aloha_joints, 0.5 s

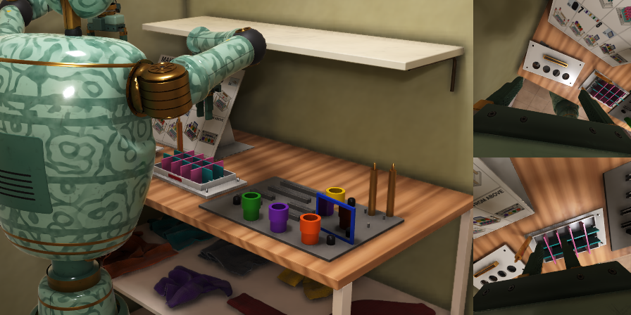R joints 108 12 -103 72 134 -100 115, 549 -47 173, -1 0 -100, -44 -90 0, 34. L joints 123 38 -104 66 151 -124 70, 575 313 320, 0 0 -100, 0 -100 0, 110. Torso joints 316. Base. Camera -1055 -1008 685, 83 44 -33, 47 -88 -1
[2.151, 0.669, -1.822, 1.146, 2.630, -2.166, 1.217, 1.00, 1.881, 0.206, -1.798, 1.265, 2.332, -1.738, 2.011, 0.31, 0.316, 0.000, 0.000, 0.000]

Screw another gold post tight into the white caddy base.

[2.152, 0.669, -1.822, 1.146, 2.630, -2.166, 1.217, 1.00, 1.793, 0.579, -1.700, 1.594, 2.218, -1.818, 1.404, 0.31, 0.317, 0.000, 0.000, 0.000]
